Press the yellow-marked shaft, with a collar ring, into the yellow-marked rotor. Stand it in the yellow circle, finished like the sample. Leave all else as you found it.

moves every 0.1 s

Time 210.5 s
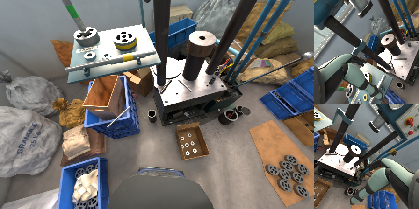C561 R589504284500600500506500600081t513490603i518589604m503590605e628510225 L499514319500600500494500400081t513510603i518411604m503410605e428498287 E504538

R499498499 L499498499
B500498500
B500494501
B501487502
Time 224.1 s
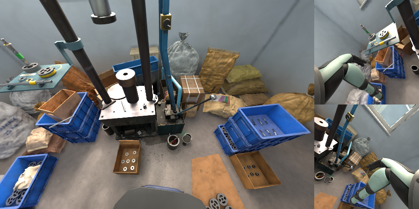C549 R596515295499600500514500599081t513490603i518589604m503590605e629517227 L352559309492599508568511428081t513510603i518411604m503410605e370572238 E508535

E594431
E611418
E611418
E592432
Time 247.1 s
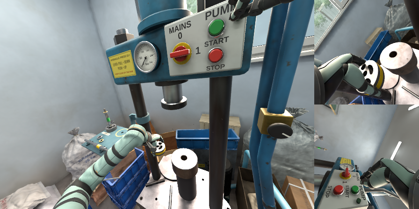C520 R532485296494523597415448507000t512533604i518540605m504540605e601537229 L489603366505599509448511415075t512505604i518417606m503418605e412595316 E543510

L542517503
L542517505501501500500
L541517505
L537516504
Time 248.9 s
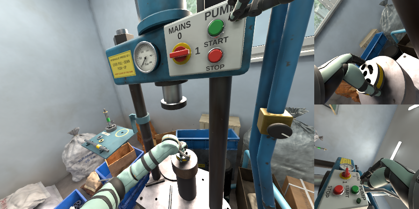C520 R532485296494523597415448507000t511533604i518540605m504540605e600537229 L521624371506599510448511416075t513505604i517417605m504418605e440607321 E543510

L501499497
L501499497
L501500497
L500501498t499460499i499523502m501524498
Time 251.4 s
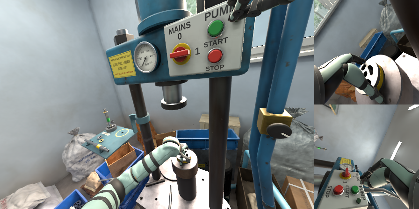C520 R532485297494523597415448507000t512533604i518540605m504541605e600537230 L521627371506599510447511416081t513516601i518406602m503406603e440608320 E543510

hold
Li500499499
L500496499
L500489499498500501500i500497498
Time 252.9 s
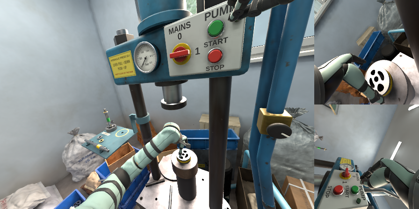C520 R532485297494523597415448507000t511533604i518540605m504540605e600537230 L521614371500600500447500415081t512516601i517409603m503405603e446601326 E543510

hold
L488493497500499500500t500496502i500505502m500505502
L475487495500498500500t500491504i500510502m500510502
L463480493500498500500t500488504i500512502m500513502
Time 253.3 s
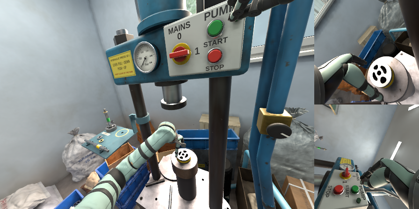C520 R532485296494523597415448507000t511533604i518540605m504540605e600537230 L514611370500600500449500414081t512511603i517417606m503412605e441600326 E543510

L453475492500497500500t500488502i500512500m500511501
L448473492500496500500i500503500m500512500
L445473493500496501500t500495500i500502500m500505500e458483491
L444473494499495501500t500496500i500502500m500505500e460484488
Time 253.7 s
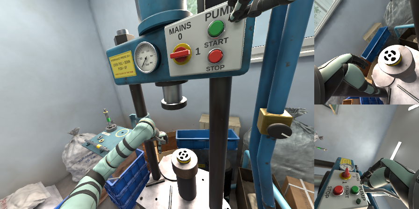C520 R532486297494523597415448507000t511533604i518540605m504540605e601538230 L491600367500600500454501411063t512500605i517424606m503424605e422593323 E543510

L444474497499494501500t500495500e462484486
L444476500500493501500e466486484
Rt501504499 L444476503500492501500t500492500i500503500m500503499e471490483
Ri500501500 L443478507500491501500t500499500i501500500m500500499e477493484
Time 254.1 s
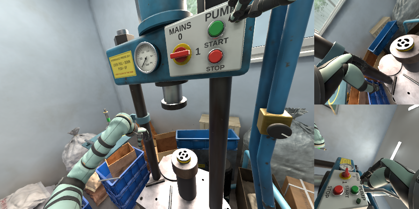C520 R533486297494523597415448507000t511533604i518540605m504541605e601538230 L466590368500600500464500407053t512493605i517427606m503428605e407588316 E543510

L442480510500490501500m500499500e481495486
L442483514500490501500t500502500i500499500e487498489
L443486518500490501500e492500492
L443491520500491501500e497502495
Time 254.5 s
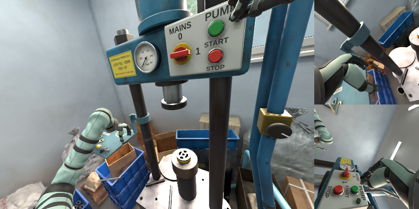C520 R533485297494523597415448507000t511533604i518540605m504541605e601538230 L441584376501600500477500403056t512495605i518426606m503426605e400587310 E543510

L443495522500492501500e501504499
L445499525500493501500e505504503
L446502528500494501500e508502507
Ri501501500 L447505529500495501500e510499510
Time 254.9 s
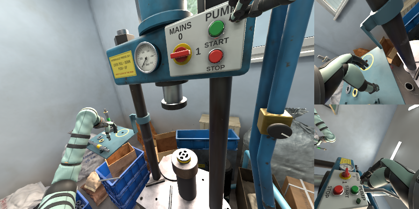C520 R533486297494523597415448507000t512533604i518540605m504541605e601538230 L417584387501600499487499401056t512495605i518426606m503426605e402588311 E543510

L448507530501495501500
L448508530501495501500
Ri500501500 L448508530501495501500
L452507528501495501500
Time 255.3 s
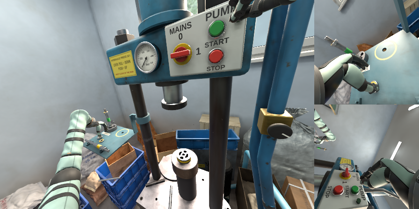C520 R533486297494523597415448507000t512533604i518540605m504541605e601538230 L395588401502600499493499400056t512495605i518426606m503426605e405582316 E543510

L458506525501496502500
L468504518501497502500
L478503511
L489501505
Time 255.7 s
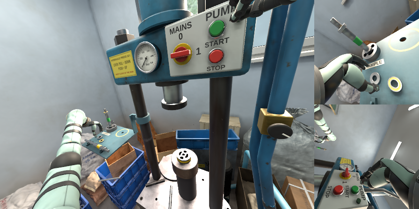C520 R533486296494523597415448507000t512533604i518540605m504541605e601538230 L382590409501600499497499400056t512495605i518426606m503426605e407568322 E543510

L497499500501499501500
hold
hold
hold
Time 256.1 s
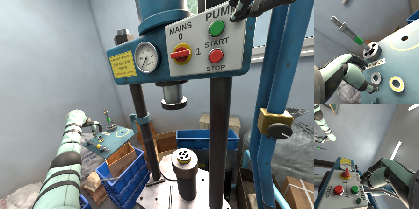C520 R533486297494523597415448507000t512533604i518540605m504541605e601538230 L382590409500600500497500400056t512495605i518426606m503426605e407568322 E543510

L499507498
L499515498
L499516499
L500513499
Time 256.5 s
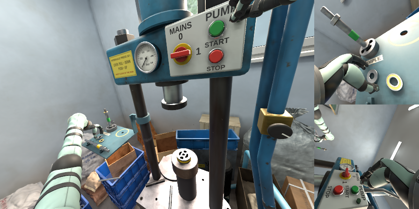C520 R533486297494523597415448507000t512533604i518540605m504541605e601538230 L381597409500600500497500400056t512495605i518426606m503426605e407570322 E543510

L500506498
hold
Rt500503499 L501498497
hold
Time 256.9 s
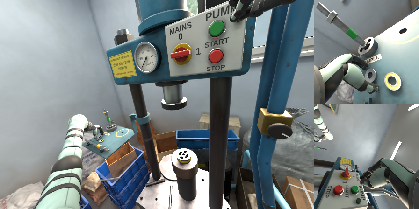C520 R533486296494523597415448507000t511533604i518540605m504541605e601538230 L381598409500600500497500400056t512495605i518426606m503426605e407572321 E543510

hold
Lt500498500i500501500m500503500
Lt500492500i500507500m500508500
Lt500489500i500510500m500512500
Lt500489500i500511500m500512500
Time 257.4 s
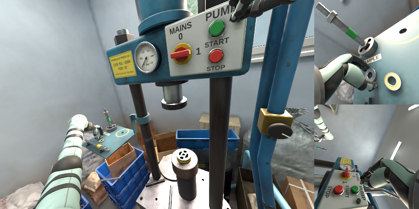C520 R533486297494523597415448507000t511533604i518540605m504540605e601538230 L381598409500600500497500400039t512487605i518434606m503435605e407572321 E543510

Lt501500500i500502500m500501500
Lt501492499i500505499m500502499
Lt501481495i500512497m500506498
Lt502472491i500519495m500511497
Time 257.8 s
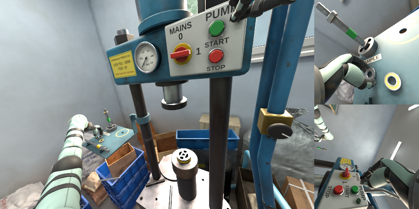C520 R533486297494523597415448507000t511533604i518540605m504541605e601538230 L381598409500600500497500400030t513481604i518438605m503439605e407572321 E543510

hold
Lt503474491i499520494m501510497
hold
Rt501504499 Lt502475492
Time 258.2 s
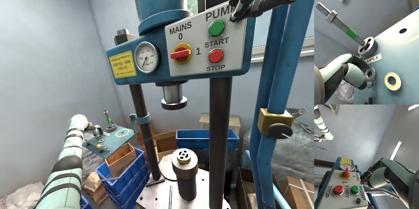C520 R533486296494523597415448507000t511533604i518540605m504540605e601538230 L381598409500600500497500400029t513481604i518438605m504439605e407572321 E543510

Lt502476492i499519495
L500496498t502477493i499517496m500509498
L500485498t502479494i499516496m500508498
L503474496t502480494i499515496m500507498
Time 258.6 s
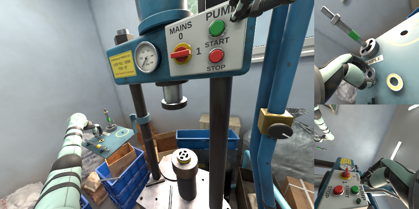C520 R533486296494523597415448507000t511533604i518540605m504541605e601538229 L381594409500600500497500400030t513481604i518439605m503440605e407570321 E543510

L516468489500502500500t502482495i499514496
L530469480500503500500t502483495i499513497
L540479473500504500500m500506498
L547490469500506499500t501481495i500514497
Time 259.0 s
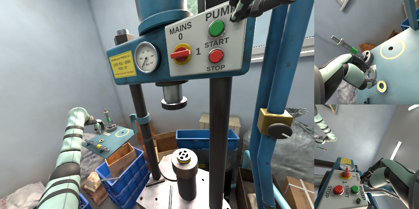C520 R533486297494523597415448507000t512533604i518540605m504541605e601538230 L396584401499600501492501400030t514482604i517439605m503440605e405578318 E543510

L550495467499506499500t501479494i500515496m501507498
L551495467499506499500t501478494i500516496
L551495467499506499500
L551496467499507499500i499515496e496510491
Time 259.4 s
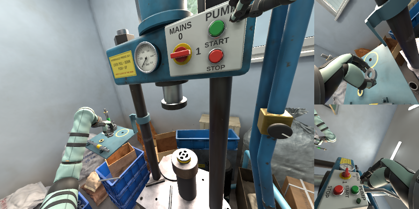C520 R533486297494523597415448507000t511533604i518540605m504541605e601538230 L418583387499600501484501401030t513482604i518439605m504440605e403588312 E543510

L552498469499508499500e497507493
L553500471499508499500e497502496
L554504473499509499500e499501499
L555506475499510499500e503502502
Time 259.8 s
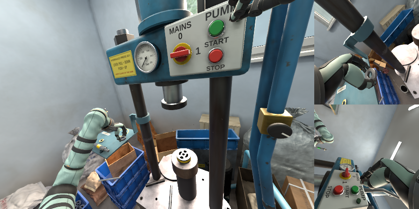C520 R533485297494523597415448507000t511533604i518540605m504541605e601538230 L441584375498600501472500404030t513482604i518439605m504440605e401590310 E543510

L555509478499512498500e508503506
L555512480499512498500e512505508
L556514483499511499500e517507512
L556515487500511499500
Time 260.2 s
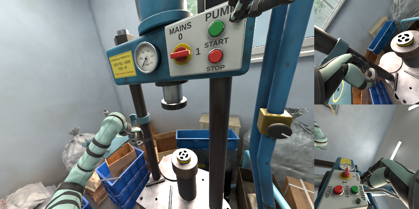C520 R533485297494523597415448507000t512533604i518540605m504541605e601538230 L465591368499600500456500410030t513482604i518439605m504440605e406591313 E543510

L556518491500509499500
L556519494500507499500e532511516
L556520498e539515516
L556521501500503498500e542516515
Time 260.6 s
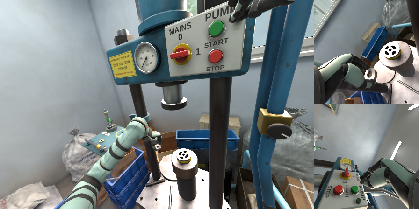C520 R533486297494523597415448507000t512533604i518540605m504541605e601538230 L489600367499600500449499414030t513482604i518439605m504440605e419595320 E543510

L555522504500502499500e545516512
Rt501503499 L553522506t502479494m500507498e546516508
L546519505
L537518503
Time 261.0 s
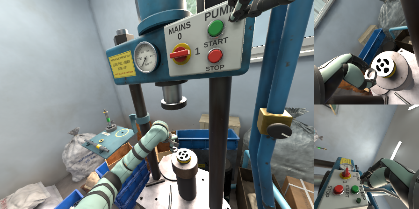C520 R532485297494523597415448507000t512533604i518540605m504540605e600537230 L510610369499600499448499415030t513482604i518439605m503440605e437601324 E543510

L528516502
L522515502
L517514502
L513512501
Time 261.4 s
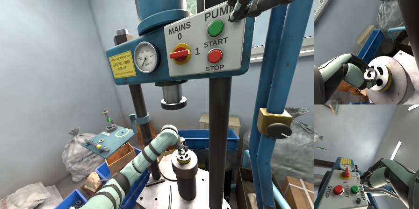C520 R532485297494523597415448507000t512533604i518540605m504540605e600537230 L519618371499600500448499415030t513482604i518439605m503440605e445604324 E543510

L508505500
hold
hold
L499498499
hold
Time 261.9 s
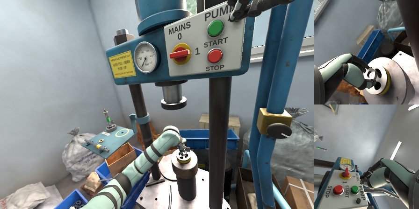C520 R532485296494523597415448507000t512533604i518540605m504540605e600537230 L521619371500600500448500415030t513482604i518439605m503440605e446605323 E543510

hold
hold
L499500498
L498502498
L498502499
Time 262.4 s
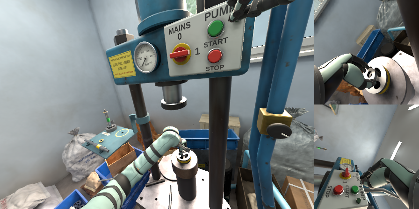C520 R532485297494523597415448507000t512533604i518540605m504540605e600537230 L520620371500600500448500415030t513482604i518439605m503440605e446605323 E543510

L499501499
L500501499
L500501498
hold
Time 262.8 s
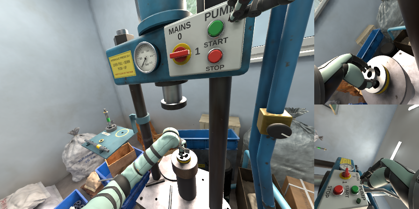C520 R532485297494523597415448507000t512533604i518540605m504540605e600537230 L520621371500600500448500415030t513482604i518439605m503440605e445606323 E543510

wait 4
L500499499
hold
L500498499
hold
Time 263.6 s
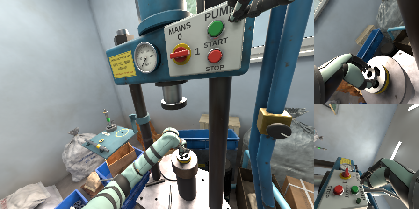C520 R532485297494523597415448507000t512533604i518540605m504540605e600538230 L520621371500600500448500415030t513482604i518439605m503440605e445606323 E543510

hold
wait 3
Lt503480495i500514497
Lt501490498i500507499m500503499
Lt499500500i499500500m500499500
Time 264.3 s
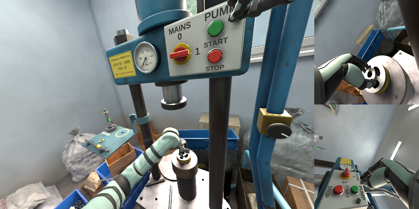C520 R532485297494523597415448507000t512533604i518540605m504540605e600538230 L520621371500600500448500415031t514483604i518439605m503440605e446606323 E543510

Lt499501500i499499500
Lt500501500i500498500m500498500
Lt500501500i500498500m500498500
Lt500503500i500497500m500497500
Lt500507500i500493500m500493500
Li500495500
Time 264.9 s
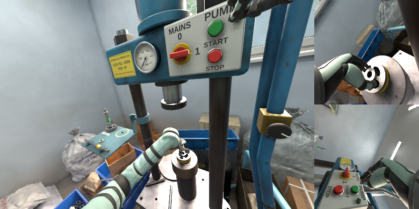C520 R532485297494523597415448507000t512533604i518540605m504540605e600537230 L520621371500600500448500415040t513487604i517434605m503435605e445606323 E543510

Lt500504500
hold
L499492499
L499482499
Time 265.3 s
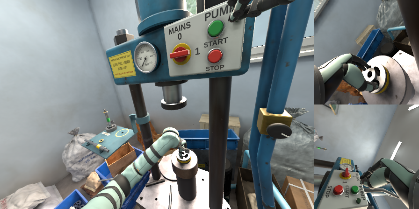C520 R532485297494523597415448507000t512533604i518540605m504540605e600537230 L520620371500600500448500415047t513491604i517431605m503431605e445606323 E543510

L500478499
L501480498
L500486498
L500492499
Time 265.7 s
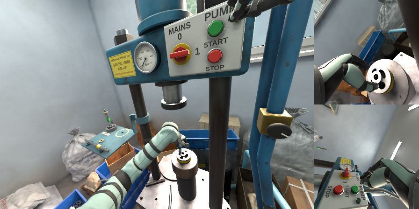C520 R532485297494523597415448507000t512533604i518540605m504540605e600537230 L520613371500600500448500415047t513491604i517431605m503431605e447602325 E543510

hold
hold
hold
L488493497t500496500i500503500m500503500
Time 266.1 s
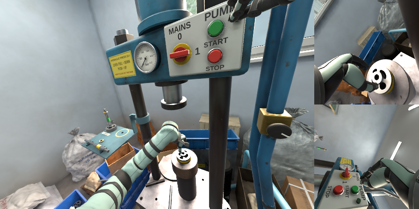C520 R532485297494523597415448507000t512533604i518540605m504540605e600537230 L519612371500600500448500415047t513491604i517431605m503431605e447602325 E543510

L475487495t500494500m500501500
L463482493t501486498i500508499m500504499
L454477491t500498500i500501500m500501500
L449475491t500502500m500501500
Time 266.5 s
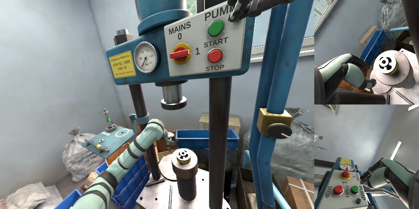C520 R532485296494523597415448507000t512533604i518540605m504540605e601537230 L502604369500600500448500415035t513483604i517436605m503434605e433599324 E543510

L446475491t499505501i500498500e458488490
L445476491e460489486
L444477491m500501501e461490483
L444478492e464492481
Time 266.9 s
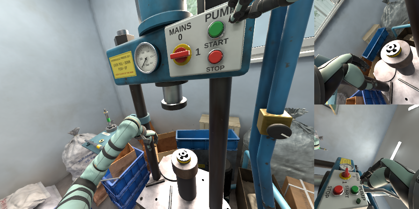C520 R533486297494523597415448507000t512533604i518540605m504540605e601538230 L478595365500600500447501415040t513487605i517435605m503434605e415595318 E543510

L443479493e468494480
L443481493e472496479
L443482494e476498479
L442484496e479499479
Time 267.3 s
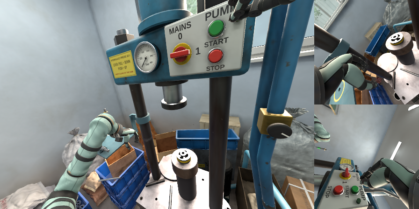C520 R533485297494523597415448507000t512533604i518540605m504540605e601538230 L452587363501600500447501415039t513487605i517435605m503435606e402593308 E543510

L441486498e483499481
L440489503e488500486
L441492508e493500491
L442496514e498500497
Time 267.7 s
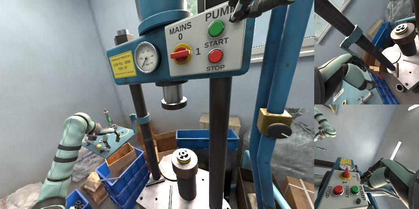C520 R533486297494523597415448507000t512533604i518540605m504540605e601538230 L427583366501600500447500415039t513487605i517435605m503435606e396593302 E543510

L443500518e502499504
L445504523e507498511
L447505527e512495518
L452506526
